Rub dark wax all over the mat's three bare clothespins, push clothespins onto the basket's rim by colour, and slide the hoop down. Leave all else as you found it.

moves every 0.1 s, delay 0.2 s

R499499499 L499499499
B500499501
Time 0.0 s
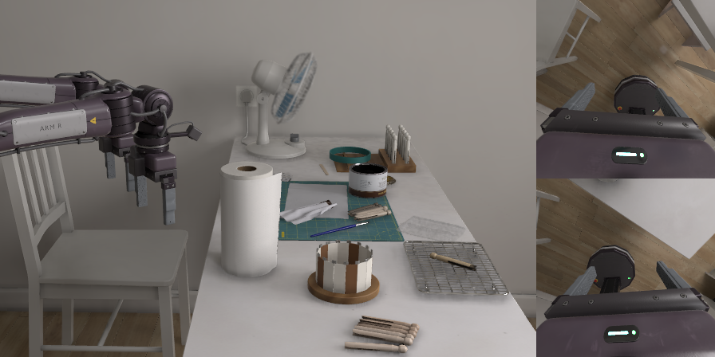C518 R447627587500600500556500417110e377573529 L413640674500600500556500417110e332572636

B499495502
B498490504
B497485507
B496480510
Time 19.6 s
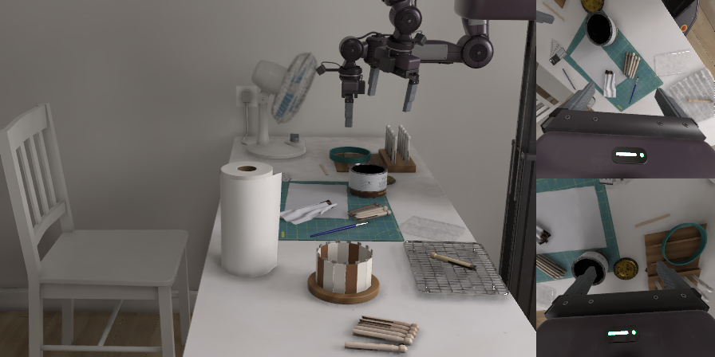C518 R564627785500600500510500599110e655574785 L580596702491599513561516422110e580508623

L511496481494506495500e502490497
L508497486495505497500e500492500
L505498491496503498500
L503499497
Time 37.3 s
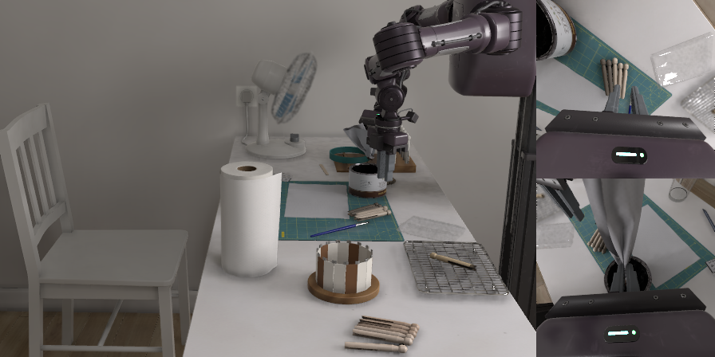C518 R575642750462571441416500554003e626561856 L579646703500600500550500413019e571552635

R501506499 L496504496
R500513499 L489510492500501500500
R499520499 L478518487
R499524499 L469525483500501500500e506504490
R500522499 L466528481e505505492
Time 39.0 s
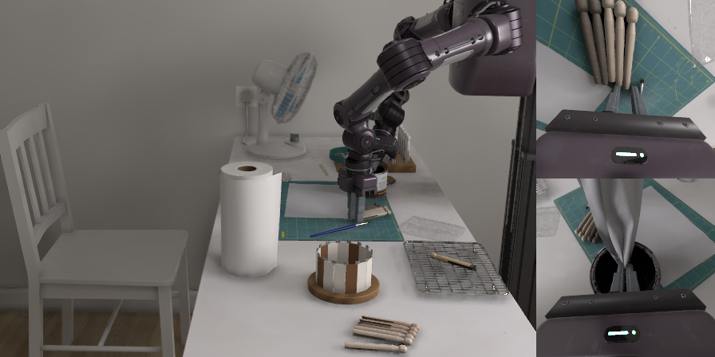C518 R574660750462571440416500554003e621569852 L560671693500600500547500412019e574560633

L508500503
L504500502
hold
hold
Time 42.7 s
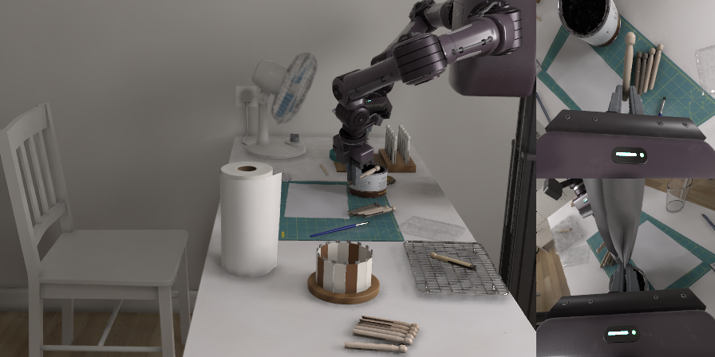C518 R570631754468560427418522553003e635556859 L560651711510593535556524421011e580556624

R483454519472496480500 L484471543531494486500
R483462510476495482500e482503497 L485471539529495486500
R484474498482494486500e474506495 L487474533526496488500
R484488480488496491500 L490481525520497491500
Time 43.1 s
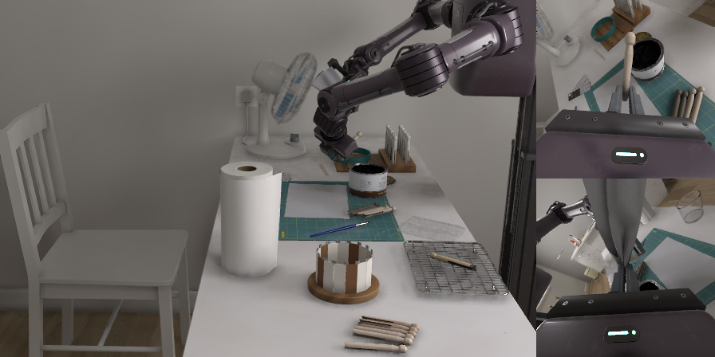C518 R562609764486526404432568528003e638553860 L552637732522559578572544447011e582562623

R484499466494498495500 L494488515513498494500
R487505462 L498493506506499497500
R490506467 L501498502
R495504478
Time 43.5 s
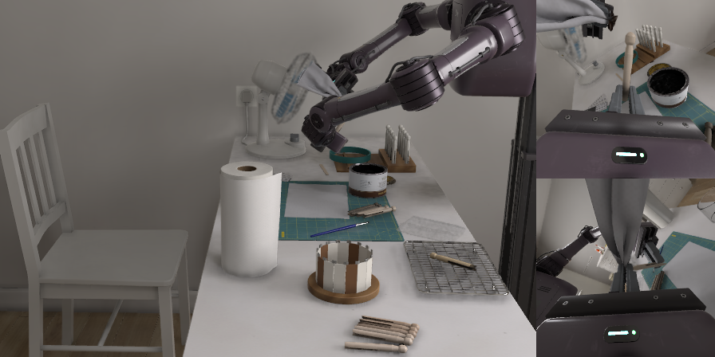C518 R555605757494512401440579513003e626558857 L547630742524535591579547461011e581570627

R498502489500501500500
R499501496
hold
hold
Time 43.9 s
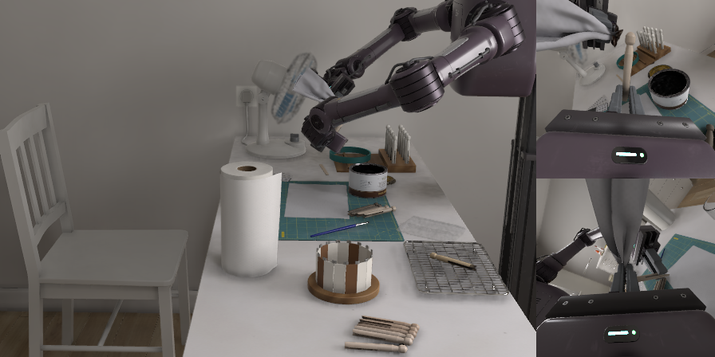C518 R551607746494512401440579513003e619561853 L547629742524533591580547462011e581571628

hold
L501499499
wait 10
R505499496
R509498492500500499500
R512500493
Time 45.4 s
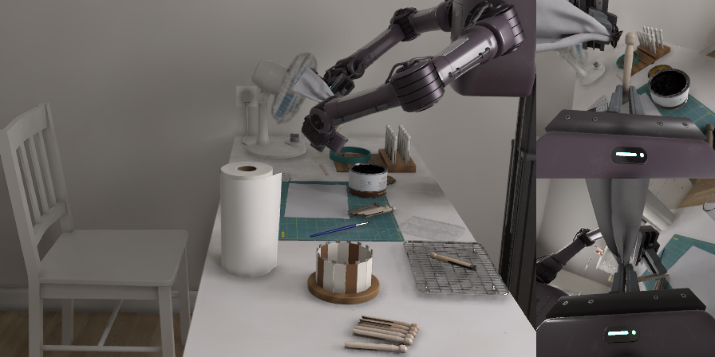C518 R551607746493512401440579513003e618562853 L547629742524533591580547462011e581570628

R513503495
R508505497
R502506498
R497509498e490503495
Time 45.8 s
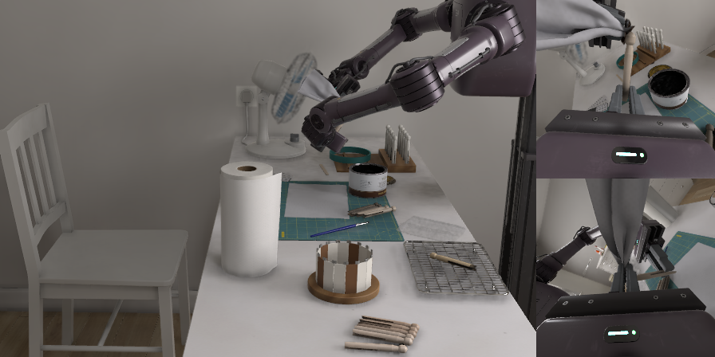C518 R555607744493512401441579513003e620562854 L547629742524533591580547462011e581570628

R494512498
R492515498 L501498500501500499500
R491517498500500500490
R491518497
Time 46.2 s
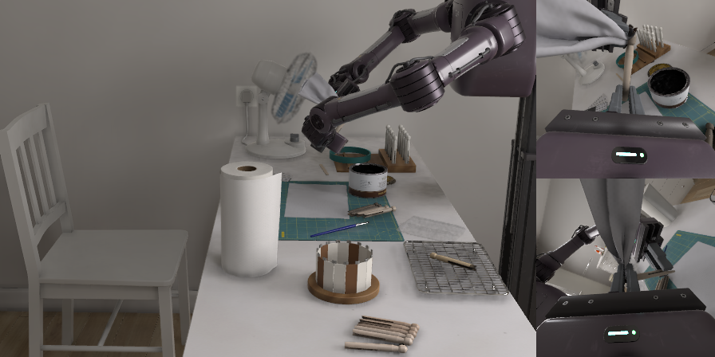C518 R554610743494511401441579513004e617563852 L547630742524535591580547461011e581570628

R489519497
R491515497
R494507498 L500498499
R494496500500502499500
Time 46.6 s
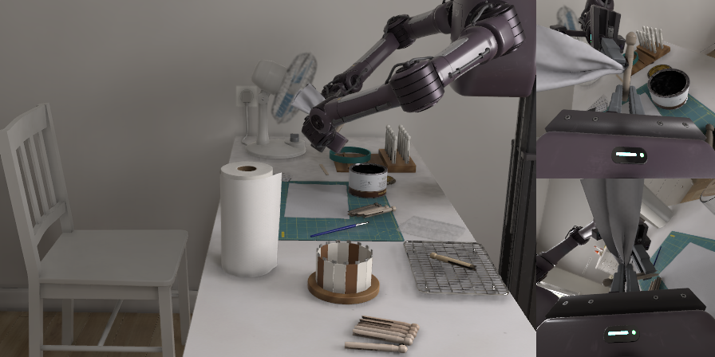C518 R549618742494511401441579512002e612568848 L548629742524534591580547461011e581571628

R495486501497507499500
R503482504490517498500
R512482509484527496500e539511514
R518480513480532496500
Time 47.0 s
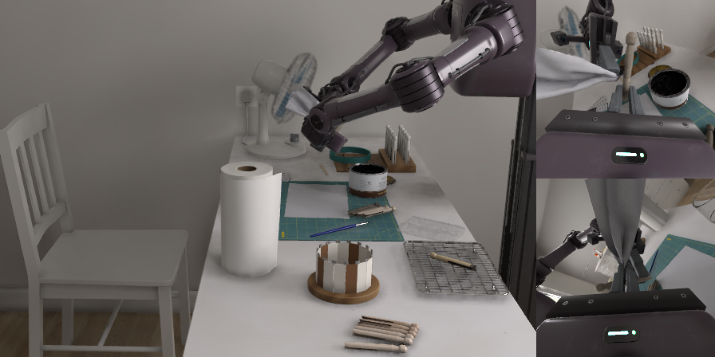C518 R546617742489509401442580514002e613569848 L547629742524533591580546462011e581571627

R519480514478533496500
R516485511481527497500
R512491506486519498500
R509498498492510499500
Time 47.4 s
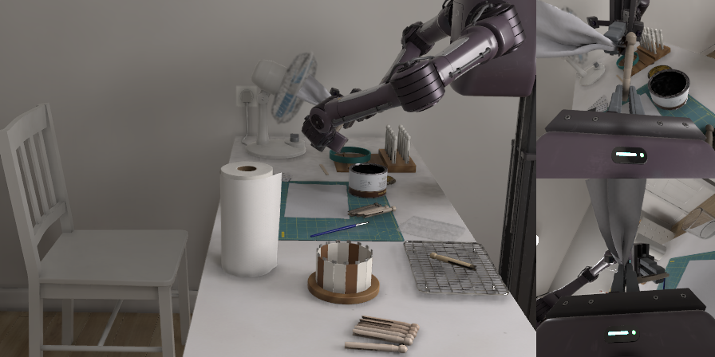C518 R553609746447486416454588514002e630575853 L548629742524533591580546462011e581571628

R507504493
R502509494
R496514496
R492518496
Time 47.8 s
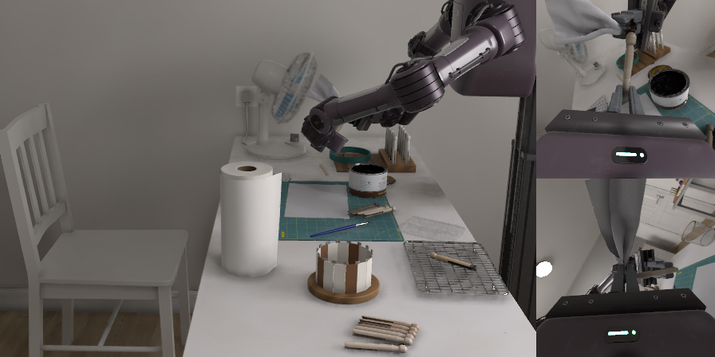C518 R556608747433476430458590510002e633581850 L547629742524533591580546462011e581571628

R489522495
R488523495
R488522495e488512488
R492515497
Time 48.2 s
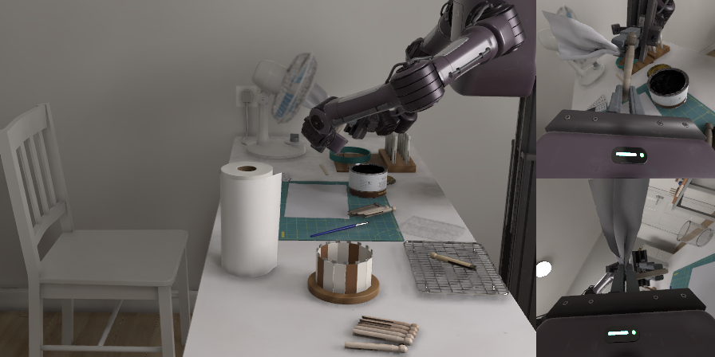C518 R553614746433475430457590509002e631586847 L548630742525534591580547461011e581570628

R496506501501499500500
R498497506503500503500
R500492510508502507500
R509491510517506518500
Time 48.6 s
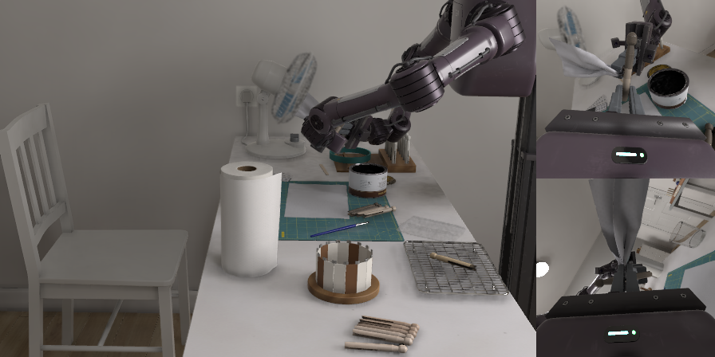C518 R548621745433476430457590510002e627590843 L547629742525533591580546462011e581570628

R520492508526510528500
R527492508532512535500
R530492508536513539500
R531492507538513540500e506485509
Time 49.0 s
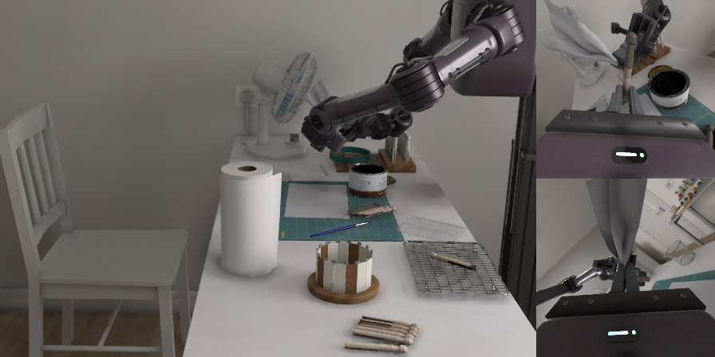C518 R552618749433476429438570535002e630585847 L547629742524533591580546462011e581571628

R529492506538513540500e505486508
R522493501537513541500e503492505
R515495495538513541500e499499500
R506496488538514541500e491504496
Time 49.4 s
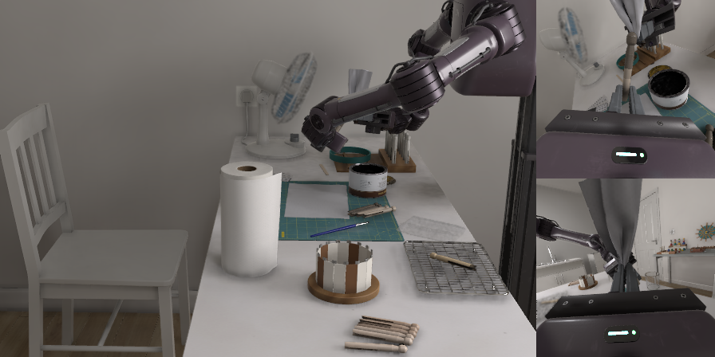C518 R565614753433477429428496569002e633578852 L547629742524533591580546462011e581570628

R499497483538514541500
R497498479538513540500
R497499479537513539500
R497499482534512537500
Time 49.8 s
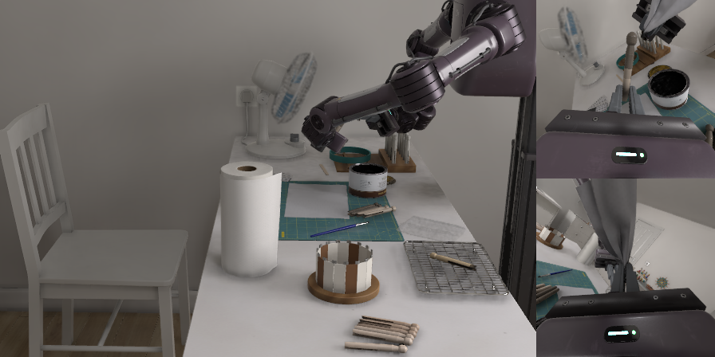C518 R568613748433476430469423556002e631579851 L547629742524533591580546462011e581571628

R497498485530511532500e485506491
R496497490521508522500
R494497495511504511500
R492496501504501504500
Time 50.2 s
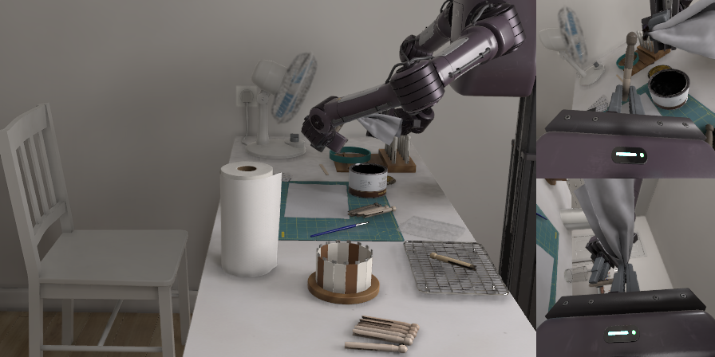C518 R566612740433476429525404509002e625583847 L547629742524533591580546462011e581570628

R491495505
R494497505
hold
hold
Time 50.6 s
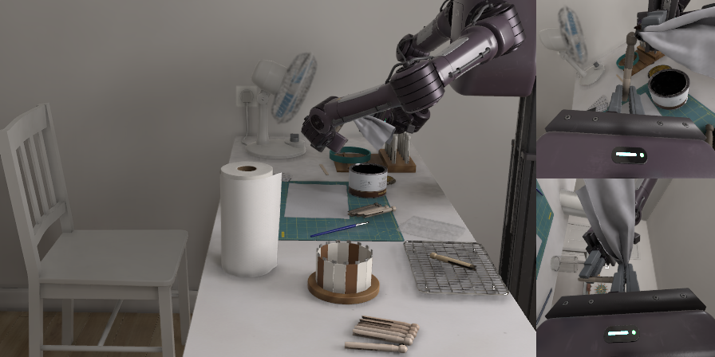C518 R562611740433476429535406499002e623582847 L547629742524533591580546462011e581570628

hold
R499501500
R497504500
R494508499
R492512499
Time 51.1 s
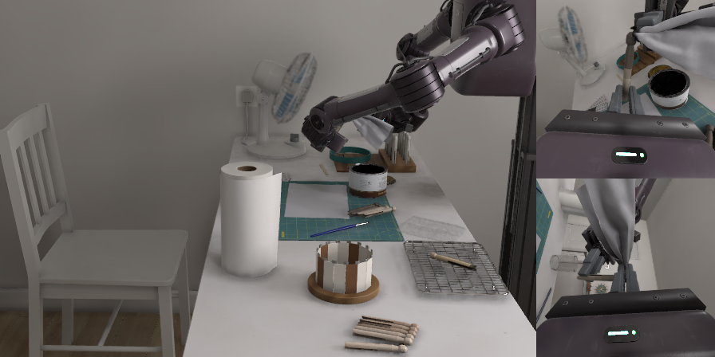C518 R561611740433476429535406499002e623582847 L547629742524533591580546462011e581570628

R491514499
R490514498
R489516497
R489519497
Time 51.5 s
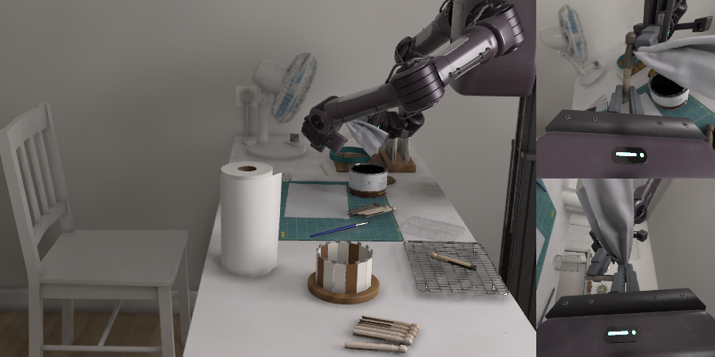C518 R558616740434476429535406499002e621585844 L547629742524534591580546462011e581570628

R492515497
R498508497
R508502494502498501500
R515497493505493501500e494488507
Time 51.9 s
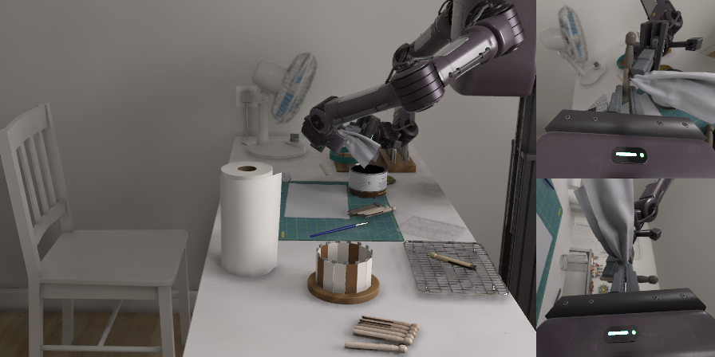C518 R553623738434476429535406499002e619590840 L547629742524533591580546462011e581570628

R517490499513483502500
R517484507519473503500
R518481513521467505500
R518481515521466505500
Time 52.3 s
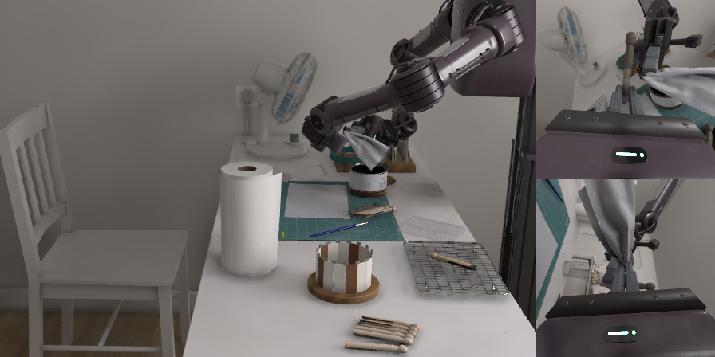C518 R558622737443483420537407494002e617582844 L548629742524533591580546462011e581571628

R513484513517473504500
R507487509511481502500
R498490504505490501500
R491495501
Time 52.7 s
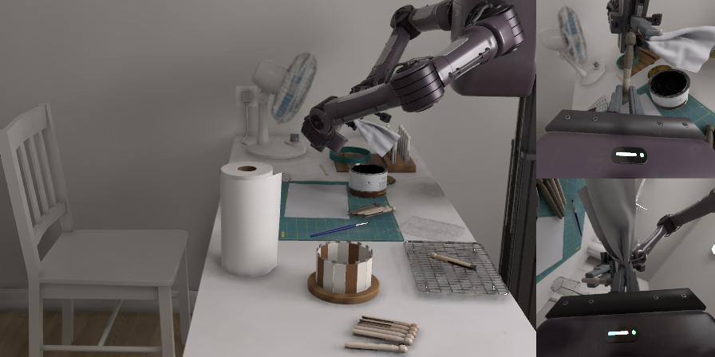C518 R565615743485507401547413487002e619559854 L547629742524533591580546462011e581571628

R491503498
R491510497
R489516497
R486521498
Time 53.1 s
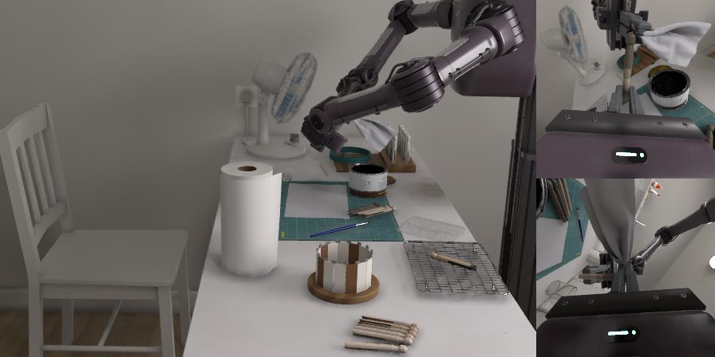C518 R562613743494511401549414488002e616556853 L547629742524533591580546462011e581571628

R483525499e482512487
R486521496
R493514497
R502507499
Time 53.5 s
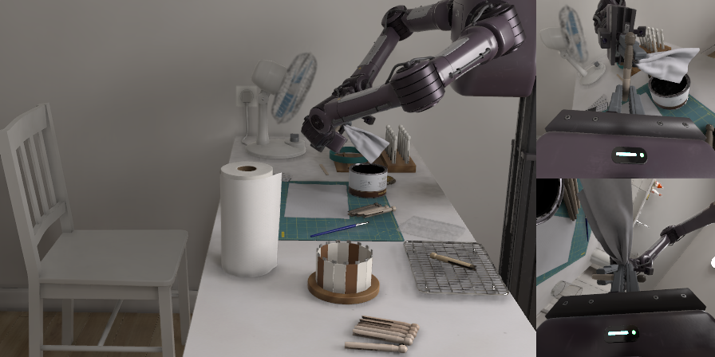C518 R557621742495511401549414488002e610561849 L547629742524533591580546462011e581571628

R512499502
R521493504
R523482507
R520474508
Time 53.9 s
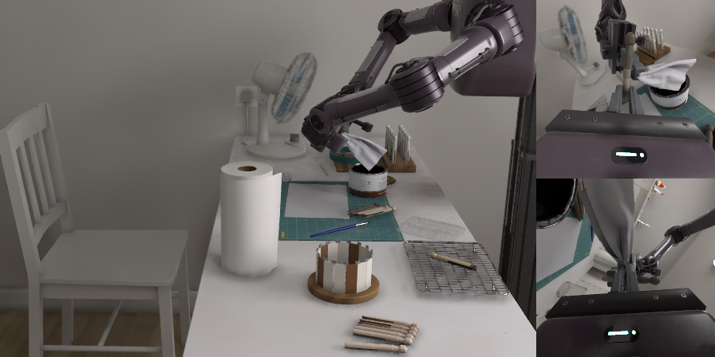C518 R556625742494511401549414487002e609563848 L547629742524533591580546462011e581570628

R514480506
R507490503
hold
hold
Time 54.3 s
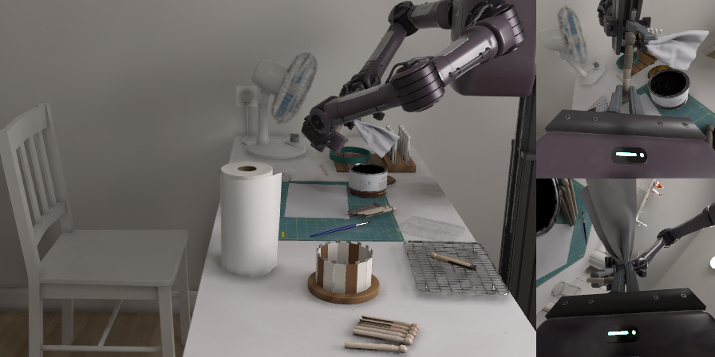C518 R565617745493511401549414487002e617557854 L548629742524533591580546462011e581570628

hold
hold
hold
R504498505
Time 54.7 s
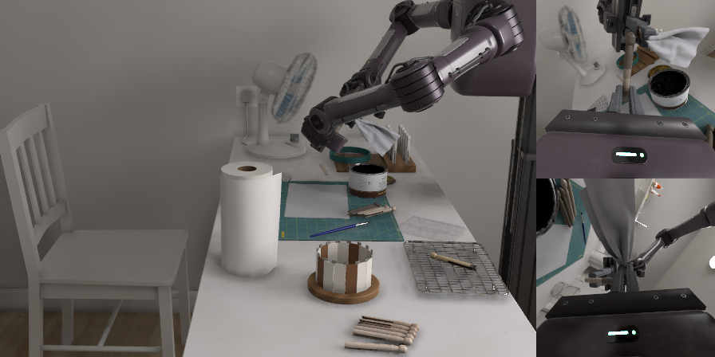C518 R565616745494511401549414487002e618556854 L547629742524533591580546462011e581571628

R506496512
R509493523 L501500500499500500500
R513491533 L501502500497500501500
R516489542 L499508500492500502500
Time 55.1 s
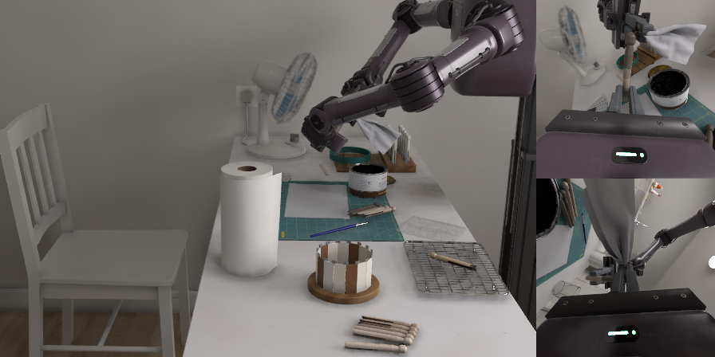C518 R567615749494511401549414487002e621555855 L547629742524533591580546462011e581570628

R517488547 L497515499485500503500
R517487549 L495523498477499505500
R518487548 L493529497471499506500
R517488545 L491532496468499507500
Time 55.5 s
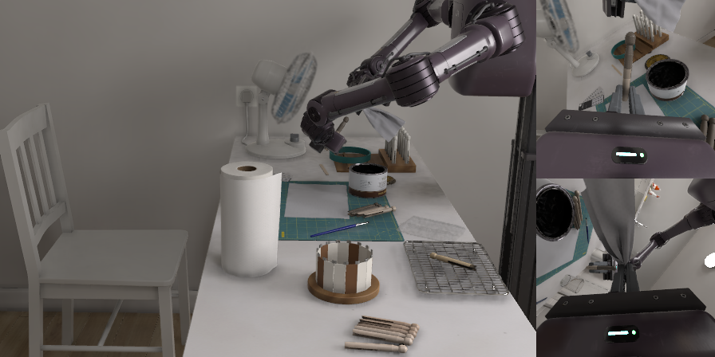C518 R573610768493511401549414487002e638551860 L546634742523549584579542454011e579568629

R514489540 L491532495467498507500
R510492529 L491531494466498508500e474484550
R507495517 L491529493467498508500e477485557
R504497508 L491526493469498508500
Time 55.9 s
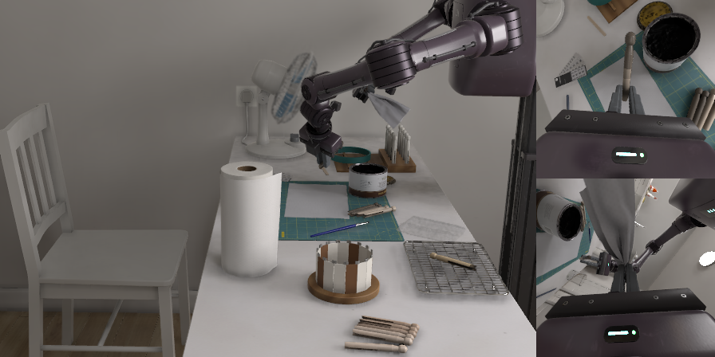C518 R580605788493511401549414487002e655549860 L542649741514585551576523440011e569562642

L492524493472498507500
L495520494479499506500
L497517497487499504500
R501499498 L500516498493499502500
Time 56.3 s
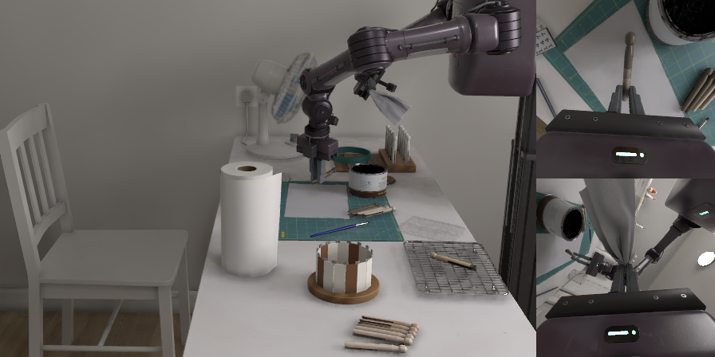C518 R581605791494511401549414488002e658549860 L538660738503600509576504436011e562558667

L501516498
L501515499
L501512499
L502507500
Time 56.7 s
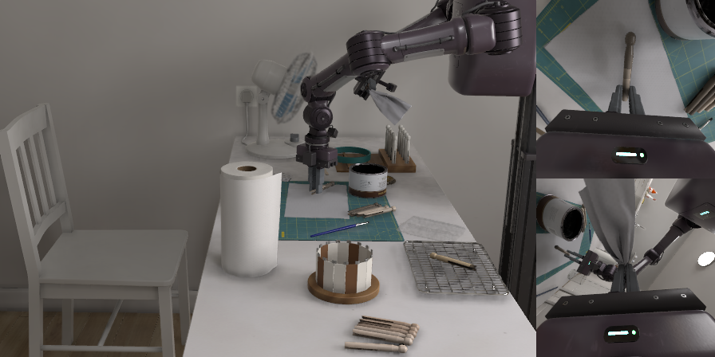C518 R581605791494511401549414487002e658549860 L537668738500600499577500436011e562561678

L501503500501500500511
hold
hold
hold
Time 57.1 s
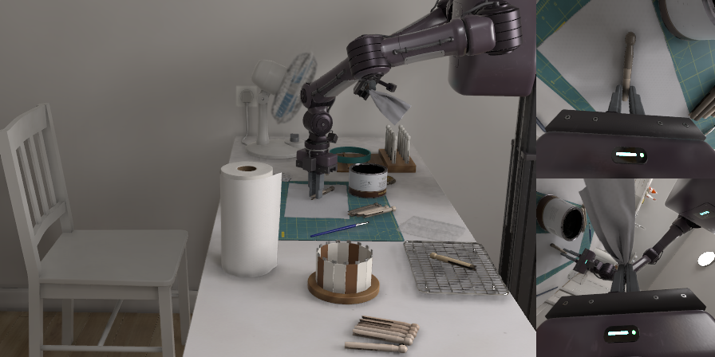C518 R581605791494511401549414487002e658549860 L537671738500600500577500436011e563563679

hold
hold
L501498499
L501496499
L502494501
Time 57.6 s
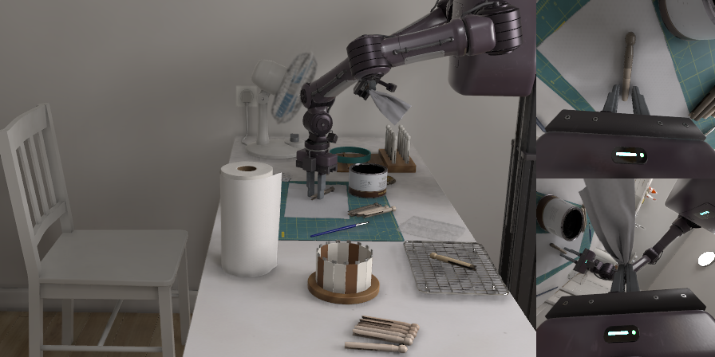C518 R581605791494511401549414487002e658549860 L537671738500600500577500436022e563563679

L507496507
L513498514
L518499519
L519500520
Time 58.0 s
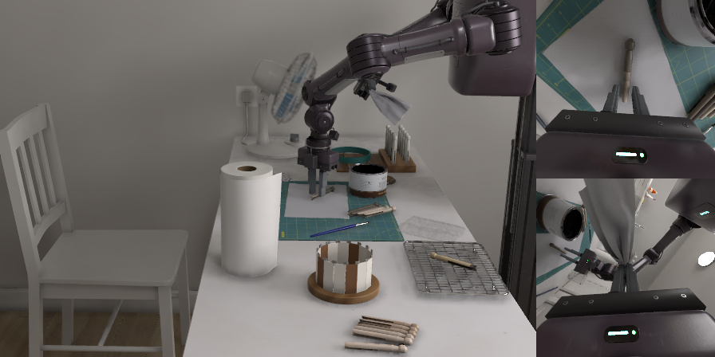C518 R581605791494511401549414487002e658549860 L538669739500600500577500436022e563563679

L515501515
L509502508
L504503503
L501503500500500500478
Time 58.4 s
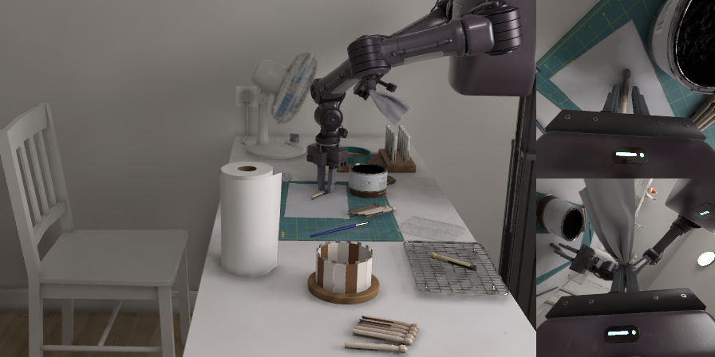C518 R581605791494511401549414487002e658549860 L546670748500600500577500436022e564565685

hold
hold
hold
L501499499
hold
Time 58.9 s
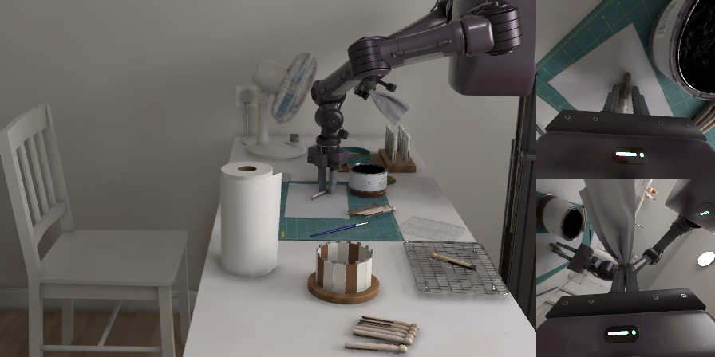C518 R581605791494511401549414487002e657549860 L546671748500600500577500436022e564566686

hold
hold
L501498499
L501494499
L501489499
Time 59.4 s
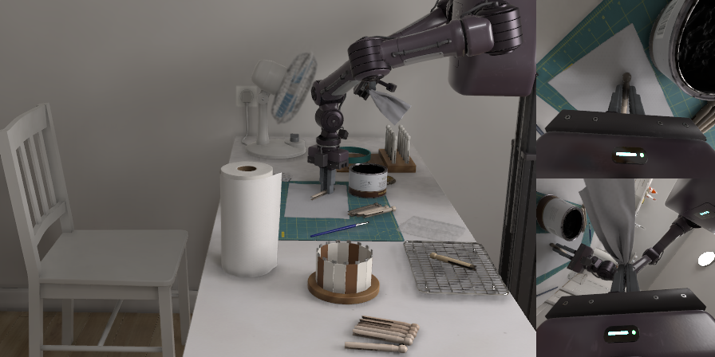C518 R581605791494511401549414487002e657549860 L546671748500600500577500436011e564566686

L501480499e497486497
R501499498 L501472499502500500500
R498501493500502500500 L501467498506501498500
R493503486499504500500 L502464497512501496500
